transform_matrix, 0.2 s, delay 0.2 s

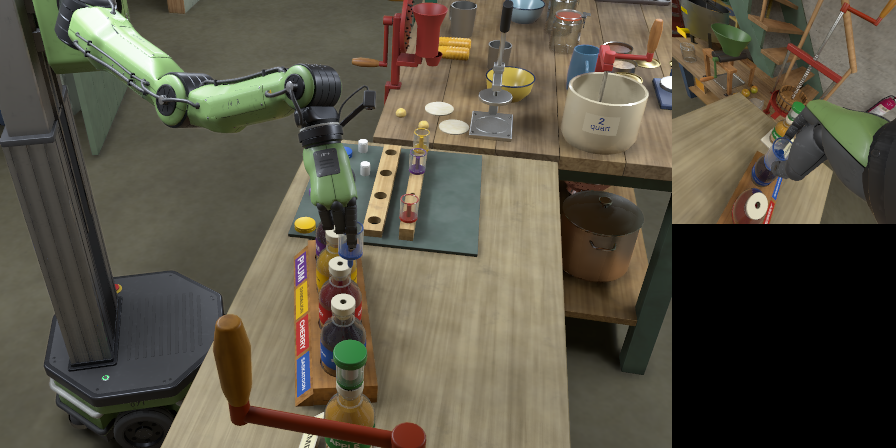R 479 -749 283, 17 -1 -99, -10 -99 -1, 19, tips 15 23 124, 15 70 125, 7 45 63, -10 43 56. Base. Camera 306 -1609 941, 14 79 -59, 98 -18 -1
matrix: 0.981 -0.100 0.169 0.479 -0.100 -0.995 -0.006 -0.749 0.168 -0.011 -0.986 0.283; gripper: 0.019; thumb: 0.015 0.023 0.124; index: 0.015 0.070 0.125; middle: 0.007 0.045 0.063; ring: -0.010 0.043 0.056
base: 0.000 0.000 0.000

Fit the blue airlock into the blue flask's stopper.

matrix: 0.983 -0.081 0.166 0.460 -0.079 -0.997 -0.014 -0.784 0.167 0.001 -0.986 0.259; gripper: 0.004; thumb: 0.016 0.037 0.121; index: 0.017 0.056 0.122; ring: -0.010 0.042 0.057
